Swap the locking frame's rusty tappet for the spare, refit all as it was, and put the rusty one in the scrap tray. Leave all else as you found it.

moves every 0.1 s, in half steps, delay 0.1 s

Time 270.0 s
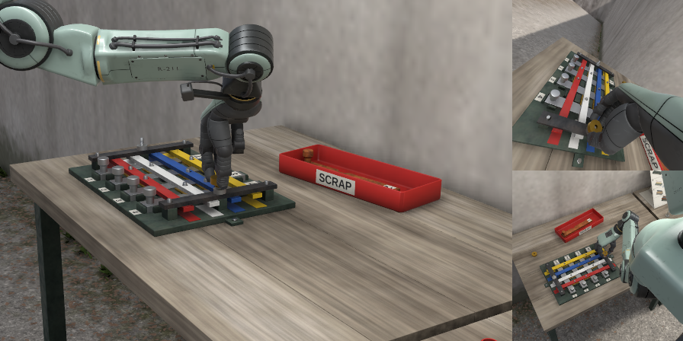C517 R486609598500600500473500596023t520534648i531576650m508576650r487551567e414545572

Rt501516495i498491497m500493497
Rt500504499i500498499m500498499
Rt500499500i500501500m500501500
hold
Ri500501500m500501500
Rt500499500i500501500m500501500
Rt500497500i500504500m500504500
Rt500493500i499509500m500508500r500498504
Ri499507500r500497507
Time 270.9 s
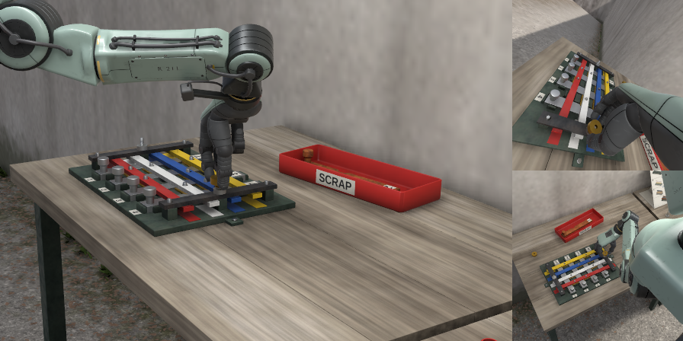C517 R486609598500600500473500596034t520529649i531582650m508582650r487551568e414545572

Rt500497500r500497508
Rm500501500r500499507
Rr500500505
R501500497
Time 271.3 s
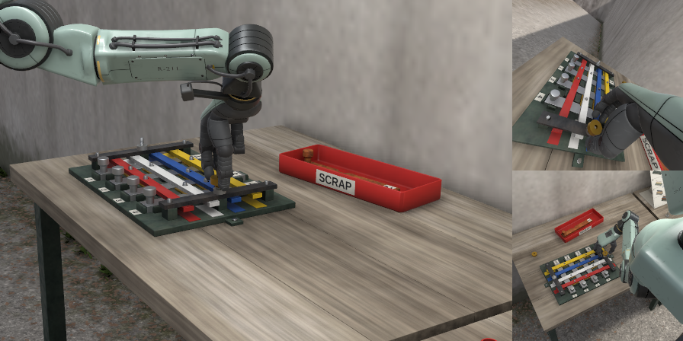C517 R486609598500600500473500596041t520526649i531586650m508586650r487548578e414545572

R505500485
R511500479
R524500490r500500501
R534500499i500498499m500499500
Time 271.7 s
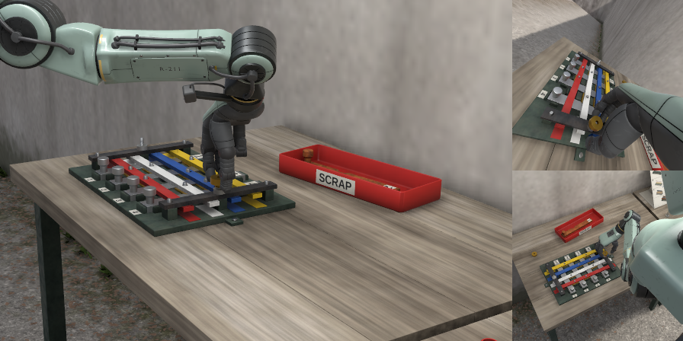C517 R489609596500600500473500596043t520526649i531590651m508587650r487548579e417543571

R538500494i499495499
R536500482i499492499
R525498471i499490499
R509498464i499488499
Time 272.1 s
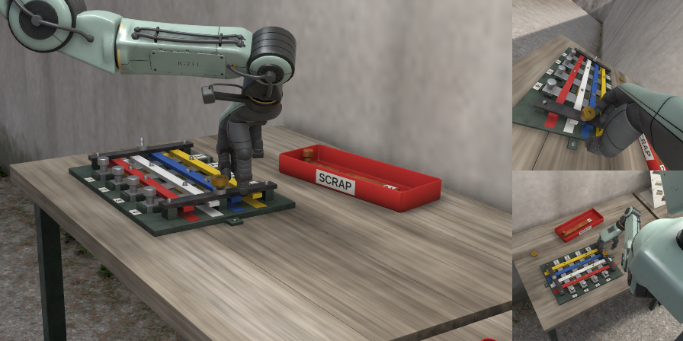C517 R496609593500600500473500596044t520526649i530591651m508586650r487548580e425537570

R489500461i500488498
R474502467
R466502479
R464500491498498501500i501502501
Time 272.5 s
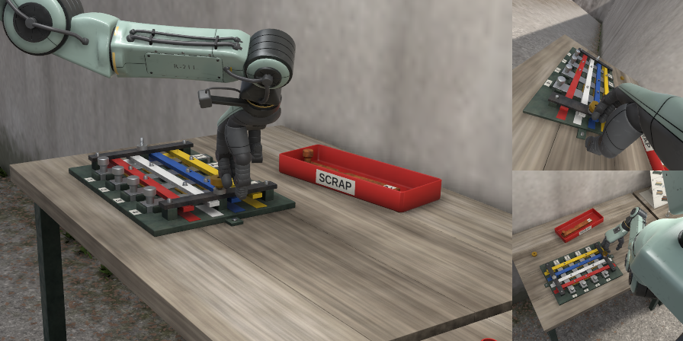C517 R492609586500600500473500596037t520526649i530579649m508586650r487548580e421540567

R465502492i500505501
R460506492i500505501
R458506502i500504501m501506502
R463506515m501509502
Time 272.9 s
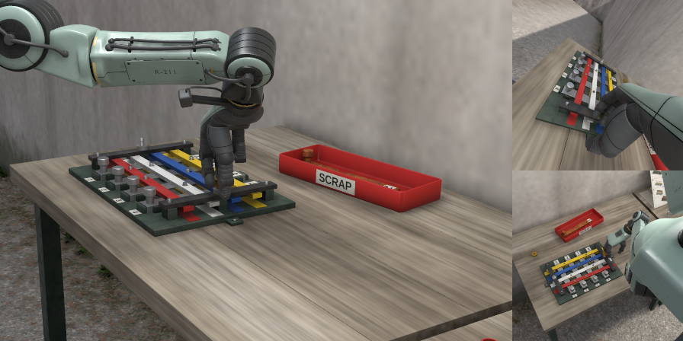C517 R485608585500600500473500596036t520526649i531585650m508579648r487548580e413546567

R475508529i500501500m501511503
R489508537m501512503
R505506541m501515504
R524506540m500515504
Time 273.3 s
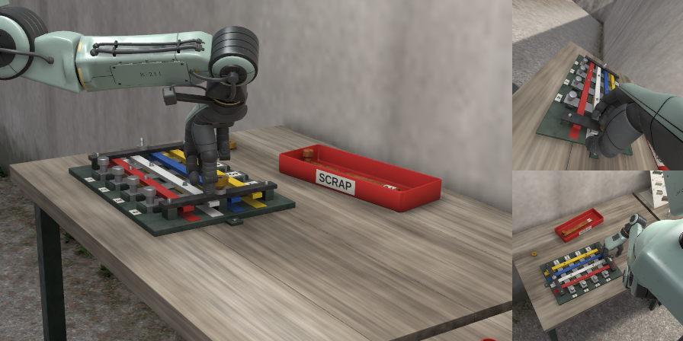C517 R481609591500600500472500596041t520526649i531585650m510587650r487548580e410548569

R539504528m499508502
R543500515m498501501
R539498511m499494499
R538498504m500492499
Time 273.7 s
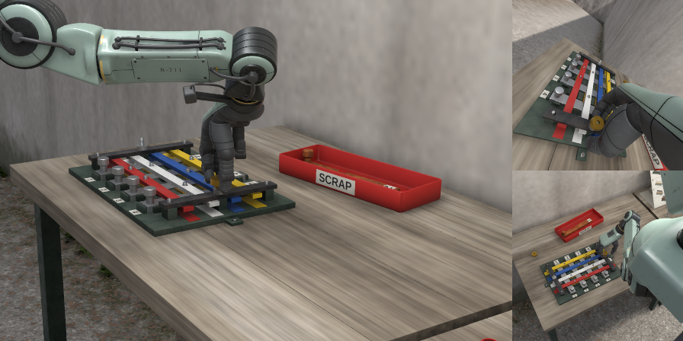C517 R489609596499600500472500596046t520526649i532590651m508592651r487548580e418543571

R538498494i499495499m500494498
R536500482i499492499m500497499
R524500469i499490499
R509500462i499489498
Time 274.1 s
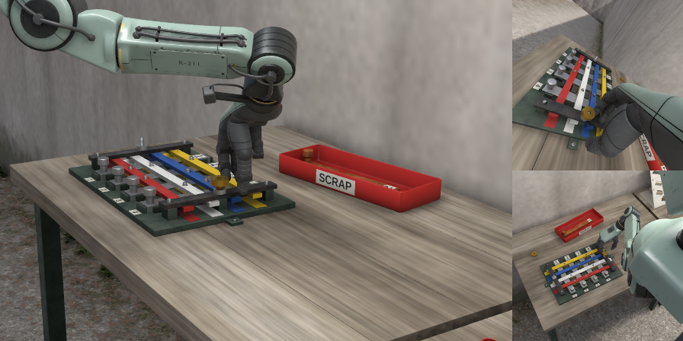C517 R496609593500600500473500596044t520526649i531592651m508586650r487548580e425536570

R489500461i499488498
R474500467
R466500479i501498500
R464500491i501501501
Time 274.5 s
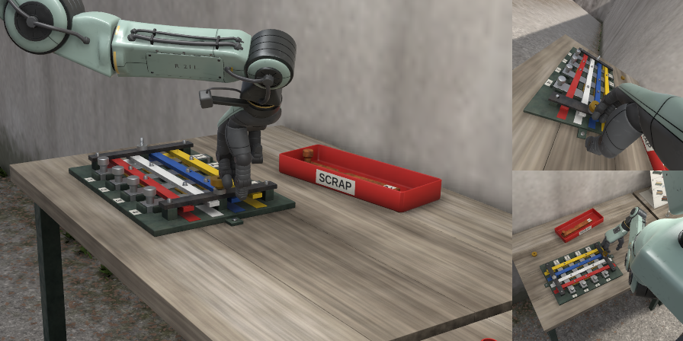C517 R492609586500600500473500596038t520526649i530580649m508586650r487548580e421540567

R467502492i501504501
R460506492i501505501
R458506502m501506502
R461506515m502508503
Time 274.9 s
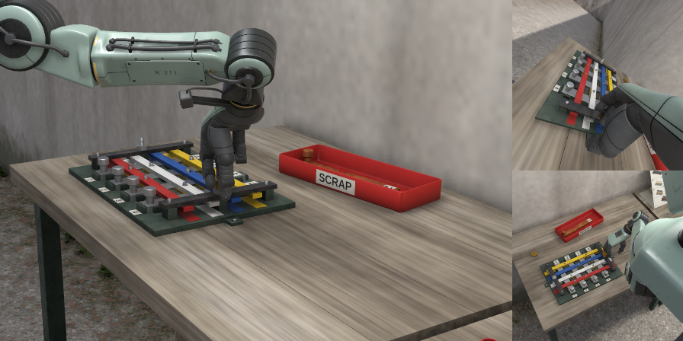C517 R485608585500600500473500596036t520526649i531585650m507579647r487548580e413546567

R472508528i500501500m502511503
R489508537m501512504
R505506541m500514504
R524506538m500514504
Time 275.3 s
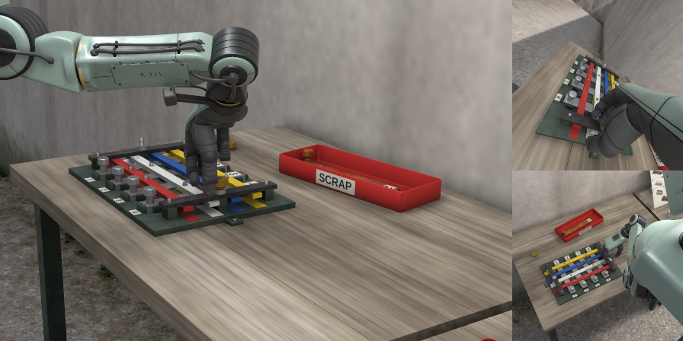C517 R481609591500600500472500596041t520526649i531585650m510587650r487548580e410548569

R538504526m499507502
R543500515m498501500
R539498511m498497500
R539498506m499493499
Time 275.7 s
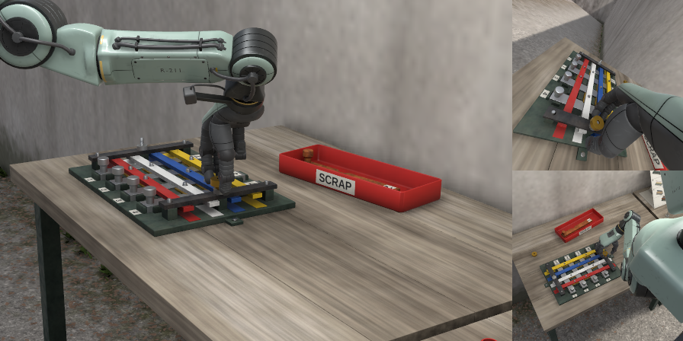C517 R488610595499600500472500596046t520526649i532589650m508593652r487548580e416544571

R538498494i498495499m500493498
R534500489i498493499
R522500500i498490499
R503500514i499490499
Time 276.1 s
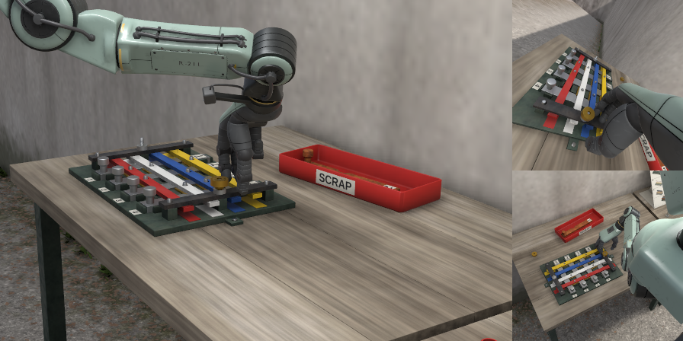C517 R496610596499600500472500596041t520526649i530586650m508586650r487548580e425537571

R476500520i500496499
R462498519i501502500
R467500509
R478502498i501503501
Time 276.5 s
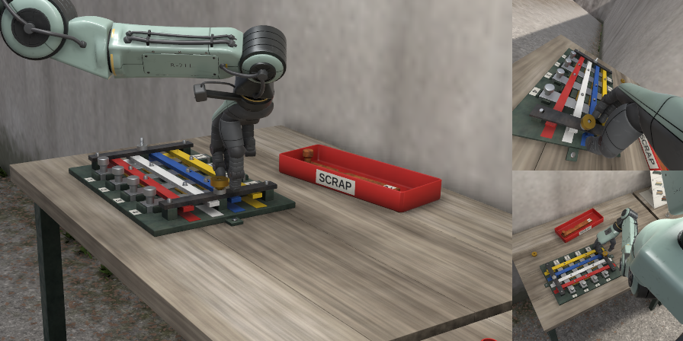C517 R490609599500600499472501596040t520526649i530584649m508586650r487548580e420541572

R483504494
R485504495
R491502499
hold
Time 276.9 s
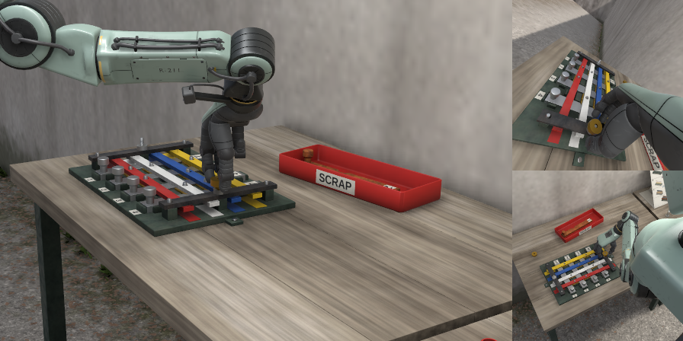C517 R487610598500600500472500596041t520526649i531586650m508586650r487548580e415545572

hold
hold
hold
R503498486
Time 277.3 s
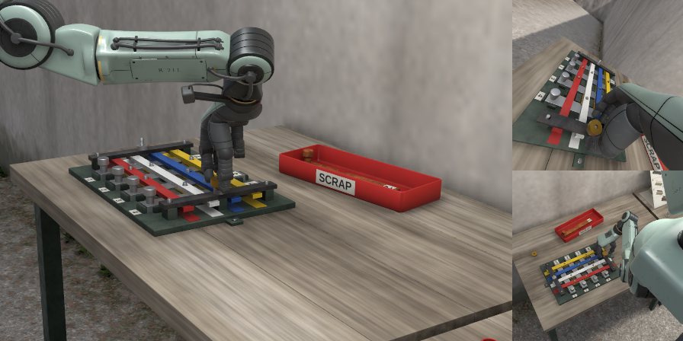C517 R487610598500600500472500596041t520526649i531586650m508586650r487548580e415545572

R508496477502500499500
R521498487
R532498500
R539498495i499496499
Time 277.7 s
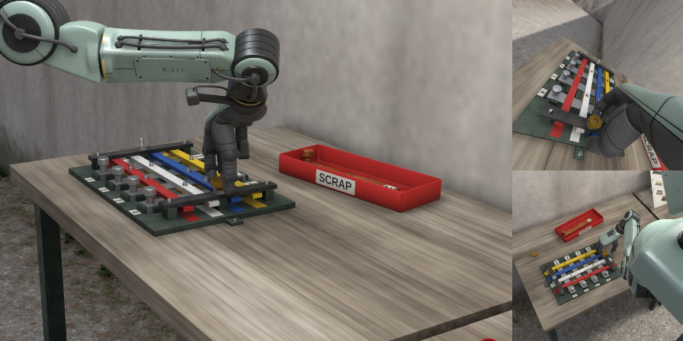C517 R490610596500600501472499596043t520526649i532591651m508586650r487548580e419541571

R537500485i498493499
R526500473i498490498
R511500463i499489498
R494500462i500489498
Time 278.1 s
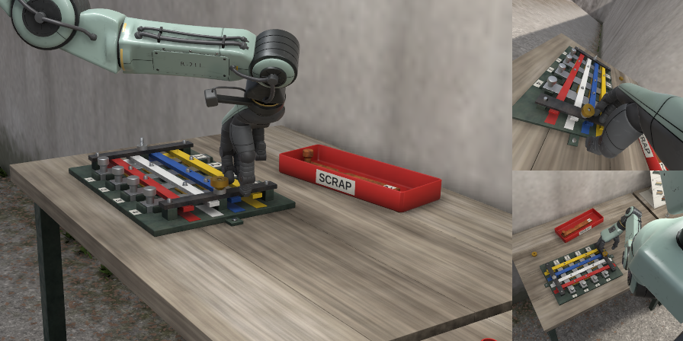C517 R496610592500600501473499596042t520526649i529587650m508586650r487548580e425536569

R478500466i501493499
R465500477
R463500489
R465502492i501503501
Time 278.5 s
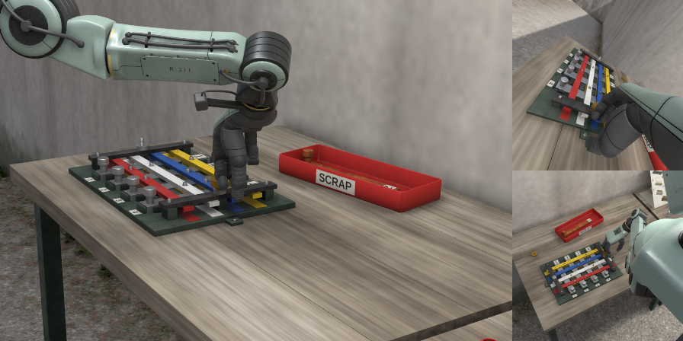C517 R492609586500600501473499596037t520526649i530580649m508585649r487548580e421539567

R462504491i500505501
R457506500m502505502
R458508512m502507503
R470508527i500501500m502510503
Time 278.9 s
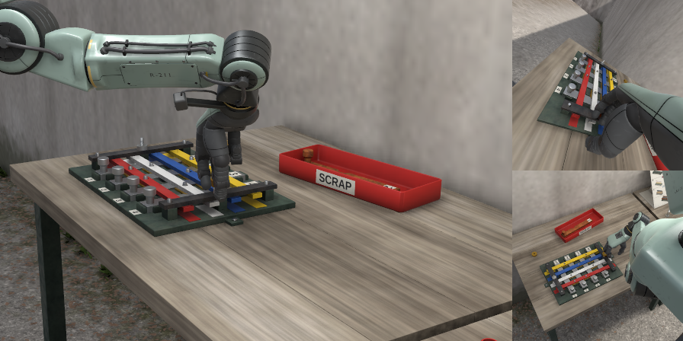C517 R483609585501600501473499596036t520526649i530585650m508579648r487548580e411547567

R482508535m501511503
R486506536m501513504
R492506533m500515504
R506506538m500513503
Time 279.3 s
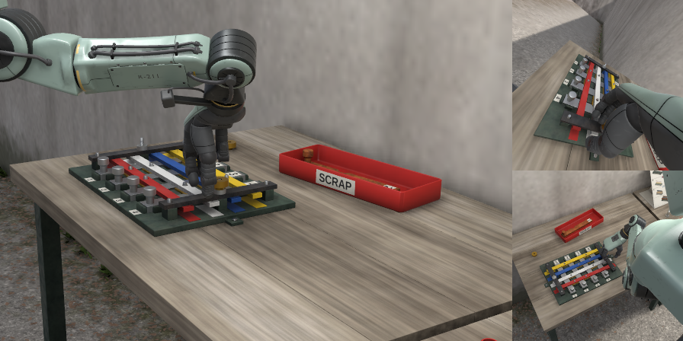C517 R480610592500600501472499596042t520526649i530585650m509590651r487548580e408549570

R519500538m499500500
R522498524m499494499
R519500510
R519502505m500496499
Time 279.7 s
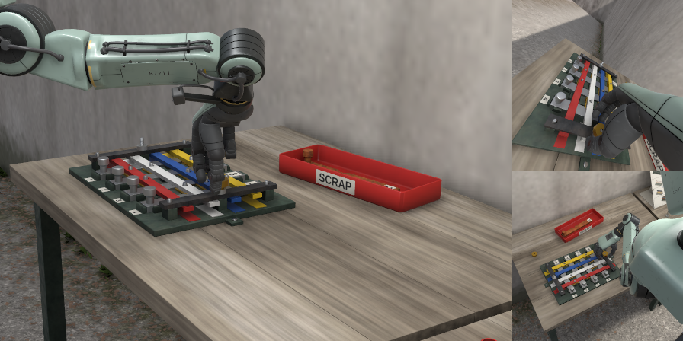C517 R483610597500600500472500596041t520526649i530585650m508588651r487548580e411547572

R517502506
R510500505
hold
hold
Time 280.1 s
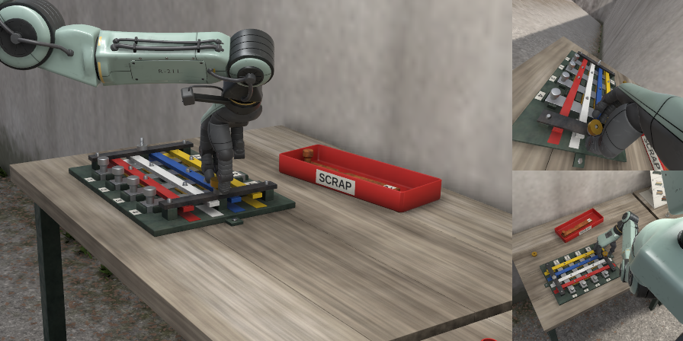C517 R486610598500600500472500596040t520526649i530585650m508586650r487548580e415545572

hold
hold
hold
Rt500503500i500498500m500496500
Rt500507500i500494500m500493500
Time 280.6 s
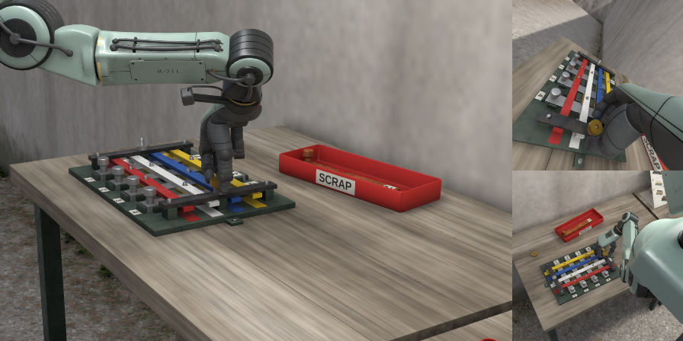C517 R486610598500600500472500596039t520527649i530585650m508585650r487548580e415545572

Rt500510500i500491500m500490500
Rt500511500i500490500m500489500
Rt499500500i500494500m500494500
Rt500504498i500499499m500498498
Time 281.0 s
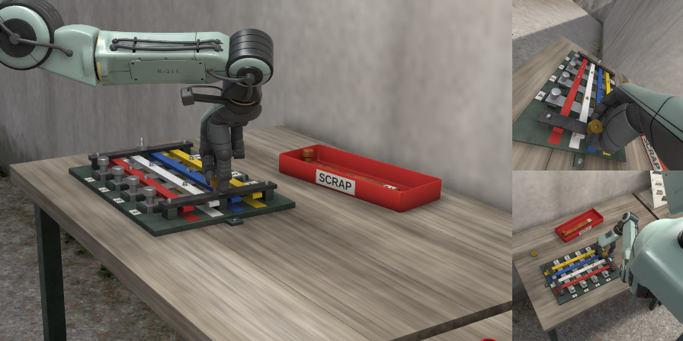C517 R486610598500600500472500596025t520533650i531577650m509576651r487548580e415545572

Rt501515495i499496498m499494496r500501497
Rt502525492i499492497m499490495r500500496
Rt503526492i498490497m499488495
Rr500500497
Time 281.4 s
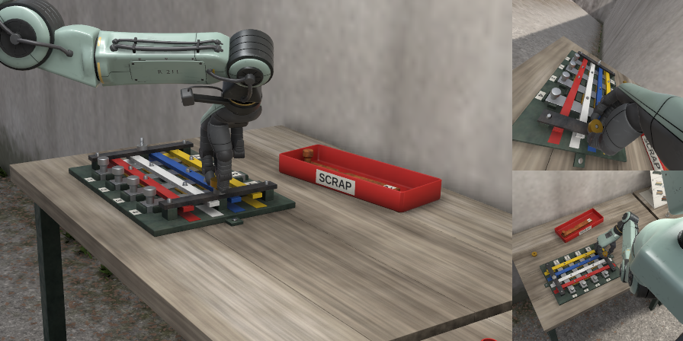C517 R486611598500600500472500596022t519535648i531576649m508576650r487548576e415545572

Ri498489497r500500497
Rr500500497
Rr500501497
R501498502500510500500r500501497
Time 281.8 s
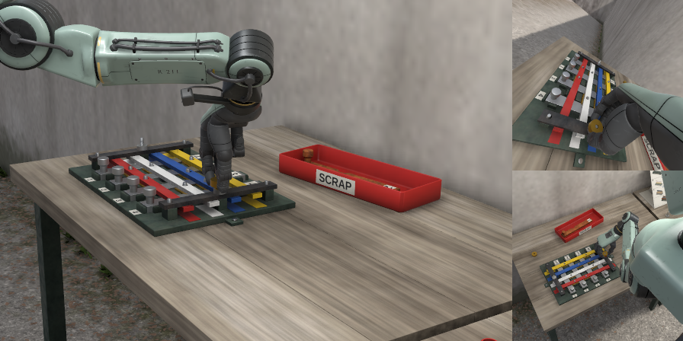C517 R486611598500600500472500596022t519535648i530576650m508576650r487549572e415545572

R501498502500528500500
R500500500500548500500r500501497
R500500500499564498500
R501500502499572498500
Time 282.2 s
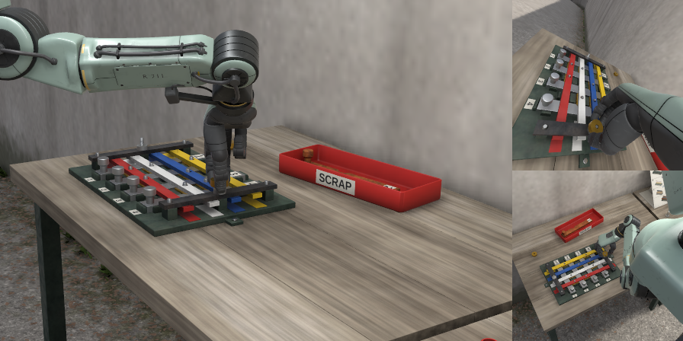C517 R486611598500600500505500600022t517534648i531576649m508576650r487550569e404551571

R501500502500574500500r500502498
R502500499500574500500
R502500499499574498500t509525493i498491497
R501500502499572498500
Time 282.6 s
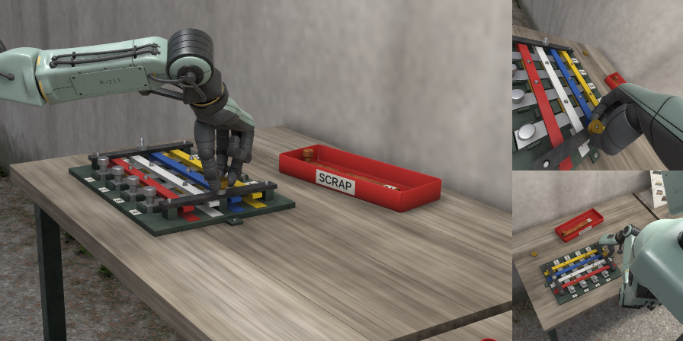C517 R486611598499600500558500582021t513535648i531576650m508575649r487552567e388558573

R499498503499568498500t512525493
R500498500499566498500
R502500499500562500500
R502500499500558500500t514524493m499487495
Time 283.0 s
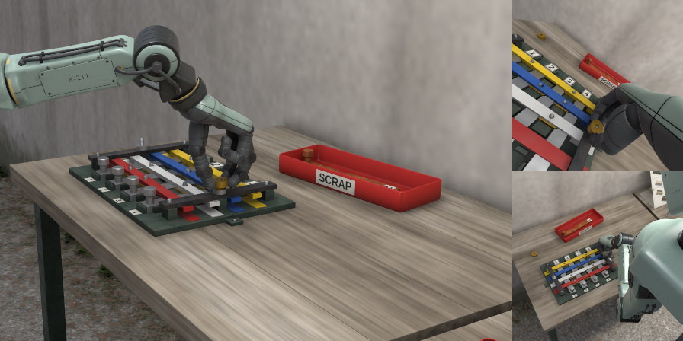C517 R486610598500600500589500545021t513535648i531575649m508576650r487552567e376561575

R500500500500558500500
R498500505499556498500t515525492i498489496m500491496
R498500505500556500500
R497500508500556500500t517524492i498487496m500495498
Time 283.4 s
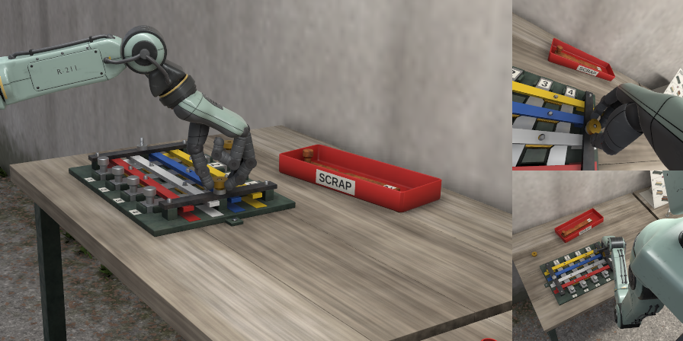C517 R486610597500600501600500503018t513537648i531577649m508571648r487552567e372562576

R500500511500558500500
R500500511500556500500
R501500508499550503500
R503500507499540503500t518524492m500492497
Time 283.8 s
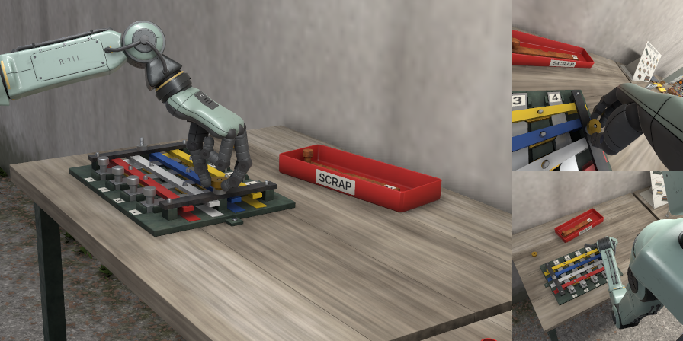C517 R486610597501600500593500464019t512537647i532577650m507573649r487552567e374561579

R503500507500522500500t520524492i496486495
hold
R504500509501502502500
hold
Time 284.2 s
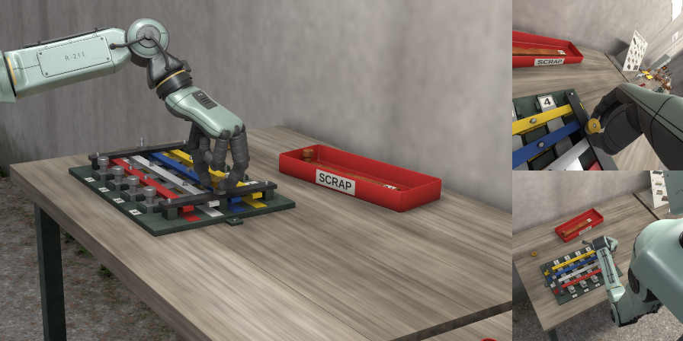C517 R486610597501600500590499455018t513537647i530577650m508571648r487552567e375561580

hold
R504500511501520502500
R504500511501538502500
R504500511500544500500i498485495m500496498
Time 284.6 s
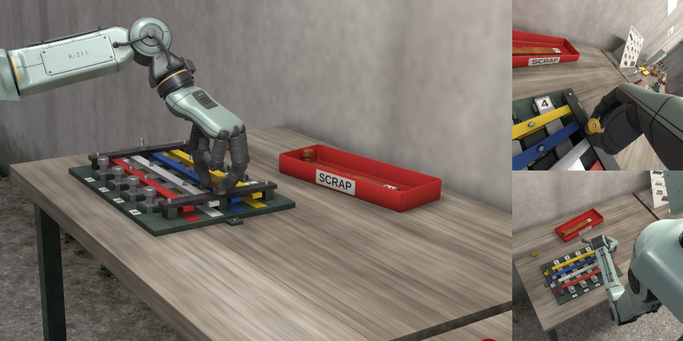C517 R486610597500600500585500447017t513537647i530577649m508570648r487552567e376561580

R504500511500542500500
R506500510501526502500
R507500508501510502500
hold
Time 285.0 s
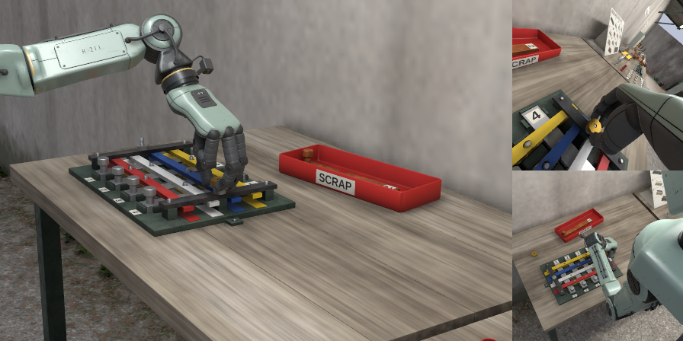C517 R486610597501600500570500429020t515536648i531577649m508573649r487552567e382559584

hold
R501502502500500500500
hold
hold
